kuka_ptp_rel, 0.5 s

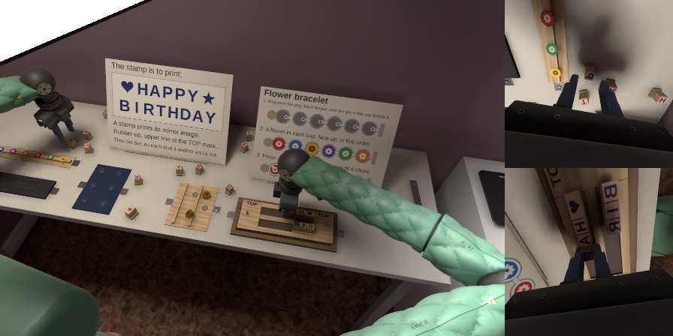R joints 98 61 -104 125 88 -82 150, 628 -272 845, 0 -1 -100, -100 -6 0, 17. L joints 92 72 -94 105 -90 87 -64, 722 504 869, 0 0 -100, 99 -12 0, 36. Torso joints 549. Camera 58 -281 1724, 62 13 -78, 24 -97 3

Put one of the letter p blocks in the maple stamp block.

R: PTP_REL {A1 -0.56, A2 0.03, A3 -0.15, A4 -0.12, A5 -0.58, A6 0.38, A7 -0.08}
R: GRIP(0.0)
